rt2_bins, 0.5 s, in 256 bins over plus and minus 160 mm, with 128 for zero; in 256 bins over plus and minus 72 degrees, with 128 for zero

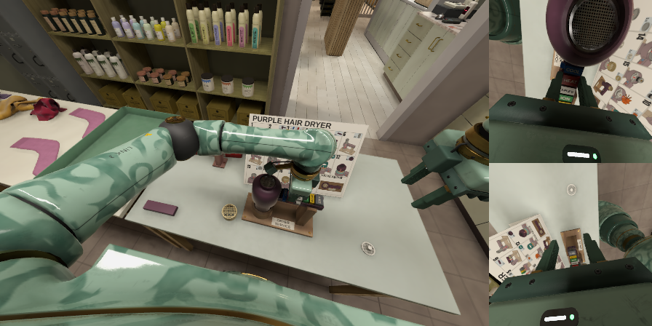R 355 -302 336, -1 1 -100, -100 2 1, 48. L 384 -80 184, 0 -1 -100, 100 -3 0, 29. Base. Head 12 52. Camera 119 16 643, 60 13 -79, 21 -98 0

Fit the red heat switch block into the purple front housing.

0 128 128 128 128 128 128 143 129 128 135 128 128 128 210 128 128 128 128 128
